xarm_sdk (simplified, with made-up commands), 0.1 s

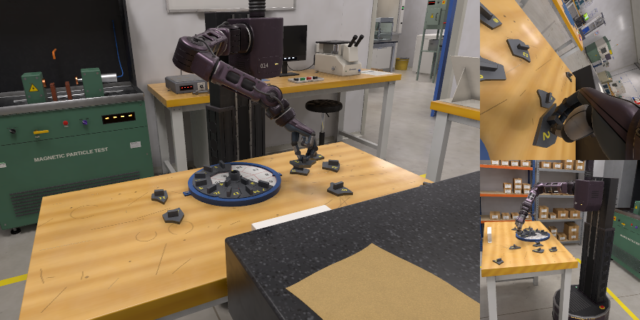R 510 -212 113, 24 -18 -95, 56 83 -1, 6, tips 13 31 104, 20 49 105, 5 49 105, -9 36 47, -18 35 43. Base. Camera 1195 -950 497, -75 55 -36, 60 80 -3
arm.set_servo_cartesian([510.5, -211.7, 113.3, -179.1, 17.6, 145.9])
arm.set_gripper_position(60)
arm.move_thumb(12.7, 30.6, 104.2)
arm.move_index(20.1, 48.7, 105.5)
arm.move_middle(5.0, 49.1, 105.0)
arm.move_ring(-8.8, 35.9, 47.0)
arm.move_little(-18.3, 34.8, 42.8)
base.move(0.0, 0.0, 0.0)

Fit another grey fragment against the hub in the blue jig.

arm.set_servo_cartesian([509.8, -211.4, 113.8, -179.1, 17.6, 145.9])
arm.set_gripper_position(0)
arm.move_thumb(13.9, 41.5, 100.4)
arm.move_index(18.6, 42.2, 103.7)
arm.move_middle(4.8, 44.4, 103.0)
arm.move_ring(-9.0, 36.1, 46.8)
arm.move_little(-17.9, 34.8, 42.8)
base.move(-33.7, 35.4, -2.0)
